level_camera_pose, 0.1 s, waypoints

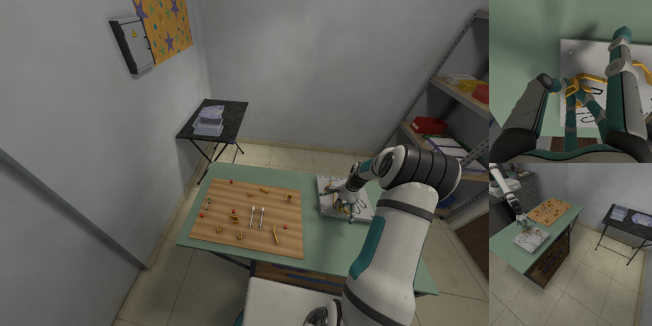R 486 793 503, -1 100 0, 87 1 50, 12, tips 0 -16 146, 95 -31 143, 7 11 146, -7 11 146, -89 -29 145. Base. Head 11 44. Camera 1714, 0 70 72, 100 0 0
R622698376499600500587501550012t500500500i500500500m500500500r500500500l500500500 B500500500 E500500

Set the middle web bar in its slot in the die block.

R640698386500600500599500512001t500521487i505499497m496484491r504482489
